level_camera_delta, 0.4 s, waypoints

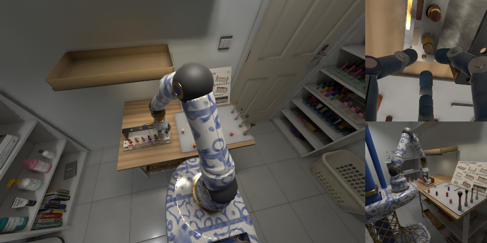R -127 673 410, -2 100 3, 15 -3 99, 26, tips 0 -21 146, 18 10 147, -18 10 146. Base. Head -11 54. Camera 771, 0 80 59, 100 0 0

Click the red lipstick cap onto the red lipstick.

R637491523499500499511t500494500i505503500m495503500 B500500500 E500500
